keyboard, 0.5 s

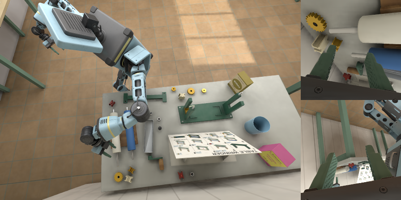R -812 1026 887, 61 64 -46, 60 0 80, 49. L -261 971 48, 44 82 -37, 37 21 91, 49. Base. Camera 1962, -2 93 38, 100 2 0

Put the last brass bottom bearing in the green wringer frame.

L> d50 f47 s68 i2 e5 l17
